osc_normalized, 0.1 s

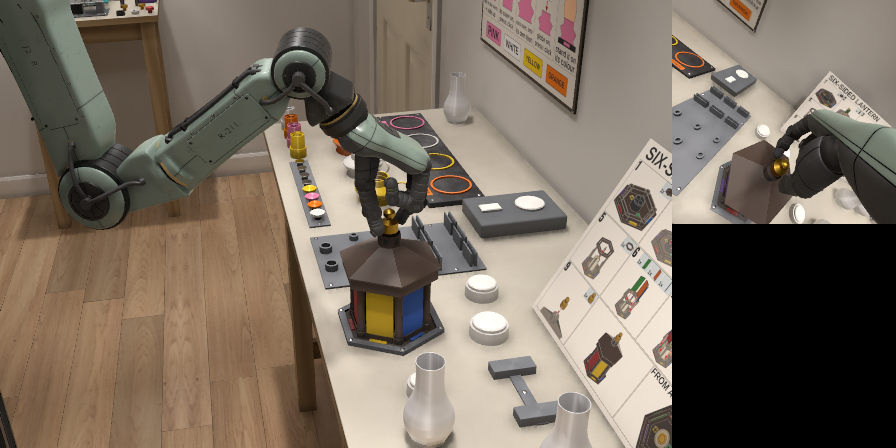R 496 -233 1028, -5 -1 -100, 96 -27 -5, 9, tips 5 37 149, 35 77 150, 8 54 84, -14 49 74. Base. Camera 20 -1108 1556, 36 80 -47, 90 -43 -3

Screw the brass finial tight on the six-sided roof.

[0.000, 0.000, 0.000, 0.000, 0.000, 0.000, 1.00, 0.019, 0.019, -0.002, -0.015, -0.020, -0.003, 0.000, 0.000, 0.000, 0.000, 0.000, 0.000, 0.000, 0.000, 0.000]
